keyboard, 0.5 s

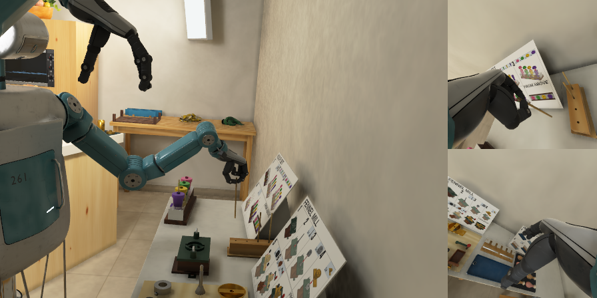R -186 51 732, 0 100 0, 97 0 -25, 96, tips 15 -12 123, 21 106 124, 4 106 125. L 75 431 1409, 11 99 6, -79 12 -60, 0, tips 18 -37 105, 19 -53 107, 6 -45 63. Base. Camera 662, 1 21 98, 100 -7 0

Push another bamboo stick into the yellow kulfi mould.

L> a70 r28 w87 e9 j1
